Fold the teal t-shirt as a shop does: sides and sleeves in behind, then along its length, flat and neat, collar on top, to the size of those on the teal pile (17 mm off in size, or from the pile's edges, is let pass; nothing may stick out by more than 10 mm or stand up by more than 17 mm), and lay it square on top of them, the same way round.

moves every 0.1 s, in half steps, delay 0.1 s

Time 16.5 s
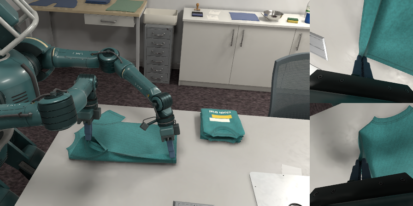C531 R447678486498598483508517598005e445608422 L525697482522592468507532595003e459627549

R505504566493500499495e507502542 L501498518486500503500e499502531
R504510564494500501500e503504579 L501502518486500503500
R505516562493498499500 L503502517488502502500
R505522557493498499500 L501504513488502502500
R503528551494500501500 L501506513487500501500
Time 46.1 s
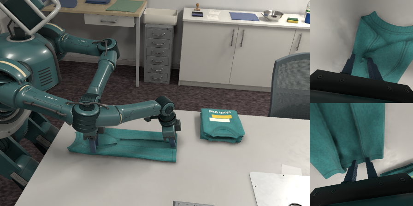C531 R528703508522596516507482598024e451640463 L447703497500600501507499600036e455625567

R500500488484500500500 L498504485
R500498491488500500503 L501502493
R496484489492500502500 L504488503
R494470485495500503503 L509470511
R491458480497500502500 L512454516
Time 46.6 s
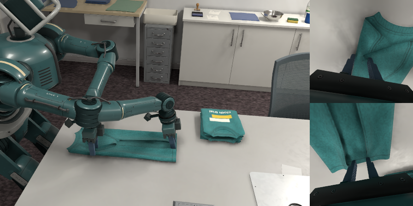C531 R527701505521598504507494600030e452636464 L447702495500600500507500600036e455624567

R489452476495500503503 L511444519
R490446474495500503500 L512442521
R489448476496500505500 L511444519
R491456480496500505500 L510450517
R492464486 L508460514
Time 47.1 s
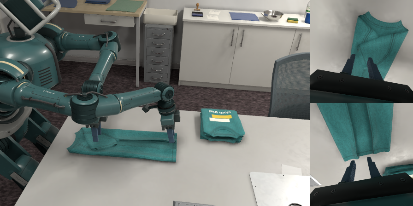C531 R524687498518598500508499600033e451629459 L450687500500600500507500600036e456615574

R495480491498500501500 L505478509
R500494496498500501503
hold
hold
L500500500
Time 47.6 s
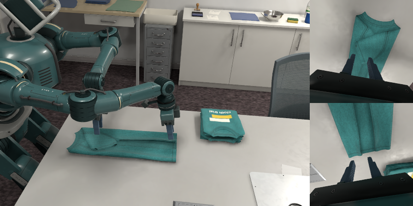C531 R524684497517599499507500600036e451627458 L451683501500600500507500600036e456614575

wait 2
L501500502
L502500503 B499499500
L505500509 B498496500
L507500512 B498494499
L508500514 B497492499
L508500518 B496491499
